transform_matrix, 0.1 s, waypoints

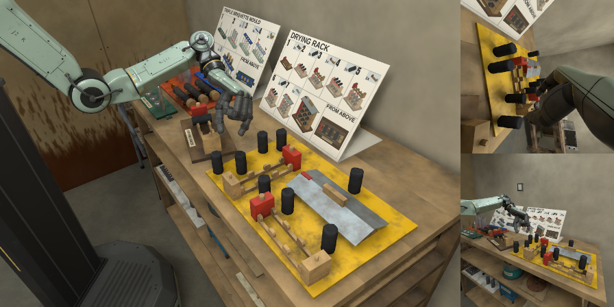R 565 206 138, -6 -62 -78, 97 -21 10, 28, tips 20 23 149, 20 89 150, 8 52 89, -14 48 79. Base. Camera 807 -545 656, -25 75 -61, 96 25 -9
matrix: 0.224 0.973 -0.055 0.565 0.754 -0.209 -0.623 0.206 -0.618 0.098 -0.780 0.138; gripper: 0.028; thumb: 0.020 0.023 0.149; index: 0.020 0.089 0.150; middle: 0.008 0.052 0.089; ring: -0.014 0.048 0.079
base: 0.000 0.000 0.000

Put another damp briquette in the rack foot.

matrix: 0.123 0.988 -0.093 0.587 0.711 -0.153 -0.686 0.183 -0.692 0.018 -0.722 0.130
base: 0.000 0.000 0.001
